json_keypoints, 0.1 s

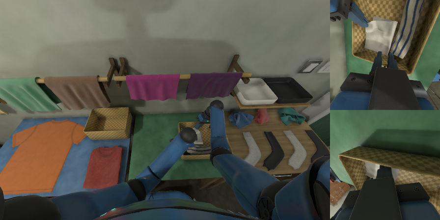R 562 -259 838, -7 35 -93, 18 -92 -36, 2. L 443 -171 896, 33 -21 -92, -94 1 -34, 20. Base. Head -3 52. Camera 106 -4 1624, 62 -3 -78, -5 -100 0
{"right": {"points": [570.7, -301.9, 949.5, 560.2, -249.3, 841.6, 564.0, -269.3, 833.7]}, "left": {"points": [402.6, -144.8, 1006.3, 424.1, -170.5, 889.4, 461.4, -170.7, 903.0]}, "base": [0.0, 0.0, 0.000], "head": [-0.053, 0.900]}

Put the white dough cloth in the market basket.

{"right": {"points": [569.6, -307.6, 946.0, 561.8, -253.2, 838.7, 565.1, -275.2, 829.9]}, "left": {"points": [402.5, -144.9, 1006.4, 424.0, -170.6, 889.4, 461.3, -170.8, 903.1]}, "base": [0.1, 0.0, 0.000]}
